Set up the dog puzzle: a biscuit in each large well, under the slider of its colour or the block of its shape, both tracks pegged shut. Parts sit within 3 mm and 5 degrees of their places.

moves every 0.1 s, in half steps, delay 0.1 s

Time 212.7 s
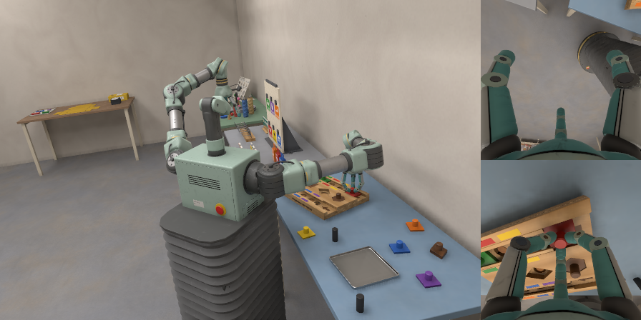C521 R610692606500600500463500407016t500484646i513508646m486508646e601623536 L472608687500600500581500441142t500582647i571459647m429459647e416571650

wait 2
R491498511
R486498524
R478498541
R472496552
R468496556
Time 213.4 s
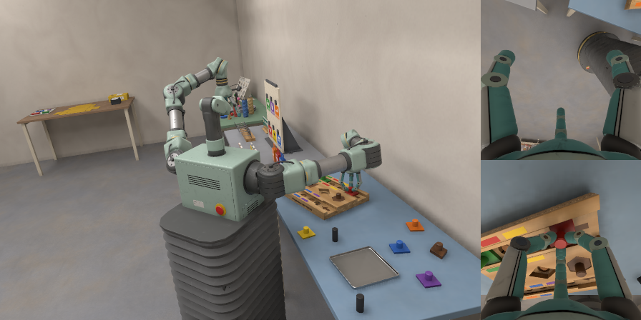C521 R608692609500600500463500407016t500484646i513508646m486508646e600624540 L472608687500600500581500441142t500582647i571459647m429459647e416571650

R467498558
R467498558
R468498556
R468498556
R468498556
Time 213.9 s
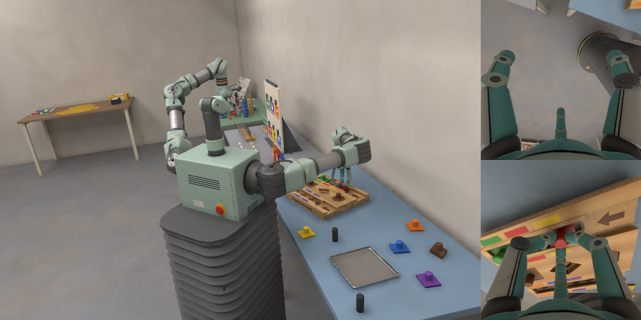C521 R600692624500600500463500407016t500484646i513508646m486508646e594624555 L472608687500600500581500441142t500582647i571459647m429459647e416571650

R468496556
R469496555
R478498541
R486498524
hold
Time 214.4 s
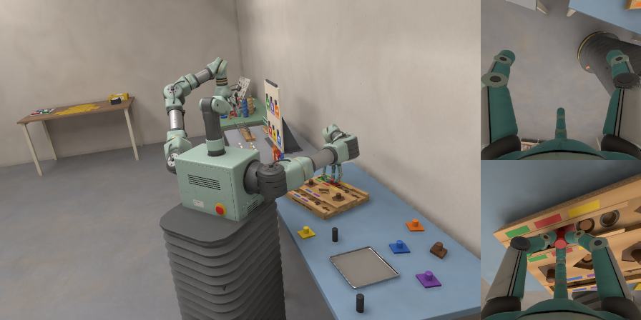C521 R594692636500600500463500407016t500484646i513508646m486508646e589624566 L472608688500600500581500441142t500582647i571459647m429459647e416571650

hold
hold
hold
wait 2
Rt500506497i493496496m507495496
Rt500499500i499500500m501500500
